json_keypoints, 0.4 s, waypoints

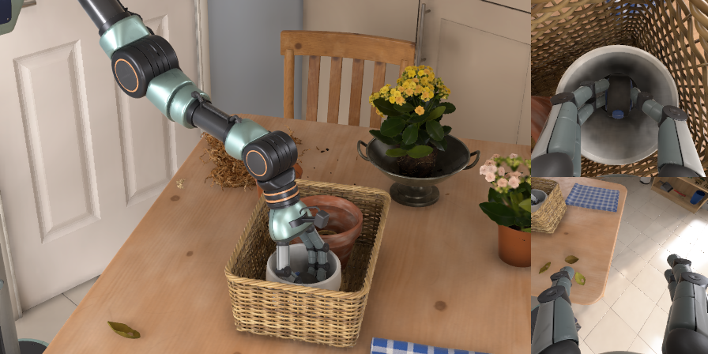R 634 -255 1045, 60 46 -66, 68 -72 12, 126, tips 0 -75 146, 12 74 147, -12 74 147. L 693 312 840, 36 4 -93, 12 -99 1, 26, tips 0 21 145, 12 -22 147, -12 -22 146. Camera 1572 -600 1764, -64 59 -49, 68 73 -1
{"right": {"points": [562.2, -309.4, 1123.6, 584.7, -201.8, 1036.2, 684.0, -307.5, 1053.6], "thumb": [0.0, -74.9, 145.6], "index": [11.5, 73.6, 146.7], "middle": [-11.5, 73.6, 146.7]}, "left": {"points": [650.4, 307.6, 951.5, 696.1, 289.2, 839.7, 690.3, 335.0, 839.3], "thumb": [0.0, 21.2, 145.4], "index": [11.5, -22.1, 146.6], "middle": [-11.5, -22.0, 146.2]}}

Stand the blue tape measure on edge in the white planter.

{"right": {"points": [562.0, -309.4, 1123.7, 584.6, -201.8, 1036.3, 683.8, -307.5, 1053.8]}, "left": {"points": [650.5, 307.4, 951.3, 696.6, 285.4, 839.5, 690.0, 338.4, 839.1], "thumb": [0.0, 25.7, 145.8], "index": [11.5, -26.0, 146.8], "middle": [-11.5, -25.8, 146.3]}}
